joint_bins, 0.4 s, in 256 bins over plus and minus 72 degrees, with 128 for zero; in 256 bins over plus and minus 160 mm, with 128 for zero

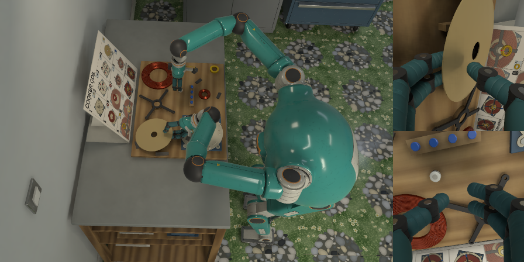R joints 118 74 -82 92 103 -89 -45, 552 -257 125, -1 1 -100, 1 100 1, 20, tips 0 -19 145, 12 18 146, -12 18 147. L joints 118 30 -91 106 -137 92 114, 560 -38 61, 75 8 -66, 65 7 75, 18, tips 0 18 146, 12 -18 147, -12 -17 147. Torso joints 383. Base. Camera 383 821 1552, 3 -51 -86, -99 -14 4

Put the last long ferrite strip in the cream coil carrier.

128 128 128 128 128 128 128 42 128 128 128 128 128 128 128 128 128 128 128 128 129 128 129 129 6 128 123 128 128 133 128 128 133 128 128 128 128 128
